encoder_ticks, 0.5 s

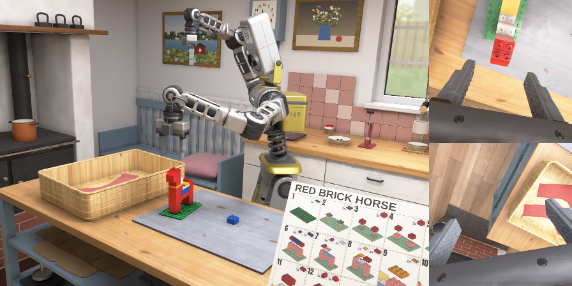R joints 156 4 -131 60 -21 106 -141, 399 -63 536, 0 0 -100, 0 100 0, 110. L joints 73 65 -52 79 78 -111 69, 457 464 242, 0 0 -100, -87 49 0, 64. Torso joints 468. Base. Camera 393 1793 618, -6 -97 -24, -100 5 3
3823,2097,553,2727,1805,3252,446,110,2878,2790,1462,2942,2934,789,2836,64,468,0,0,2048

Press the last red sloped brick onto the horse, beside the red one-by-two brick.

3823,2097,553,2727,1805,3251,446,110,2888,2786,1464,2938,2933,777,2835,64,468,0,0,2048
